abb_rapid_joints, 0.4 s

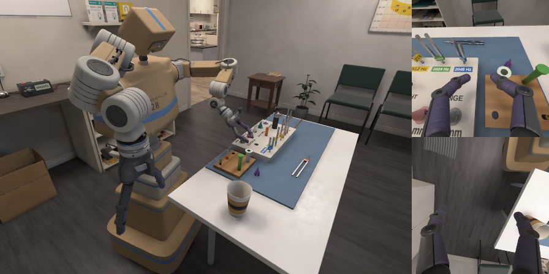R joints 138 14 124 67 66 57 100, 418 -527 251, 0 0 -100, 0 100 0, 126, tips 0 -74 146, 0 74 147. L joints 100 20 -109 115 -63 -55 -101, 519 122 120, 80 -14 -58, -17 -98 0, 37, tips 0 27 146, 0 -26 146. Torso joints 383. Base. Camera 692 -802 634, -35 80 -49, 91 41 2
T_ROB_R: MoveAbsJ [138.2,14.0,123.5,67.0,65.7,56.6,99.9], vmax, fine, tool0;
T_ROB_R: g_MoveTo 126.1;
T_ROB_R: Set_thumb [0.0,-74.4,146.1];
T_ROB_R: Set_index [0.0,73.6,146.7];
T_ROB_L: MoveAbsJ [100.3,20.3,-109.1,115.3,-63.2,-55.5,-101.1], vmax, fine, tool0;
T_ROB_L: g_MoveTo 37.1;
T_ROB_L: Set_thumb [0.0,27.2,145.7];
T_ROB_L: Set_index [0.0,-26.5,146.5];
Set_torso [382.8];
Set_base [0.0,0.0,0.0];

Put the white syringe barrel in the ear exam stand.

T_ROB_R: MoveAbsJ [138.2,14.0,123.6,67.0,65.7,56.7,100.0], vmax, fine, tool0;
T_ROB_L: MoveAbsJ [98.8,15.6,-108.5,112.2,-62.3,-55.8,-101.9], vmax, fine, tool0;
T_ROB_L: g_MoveTo 38.8;
T_ROB_L: Set_thumb [0.0,27.7,145.6];
T_ROB_L: Set_index [0.0,-27.8,146.6];
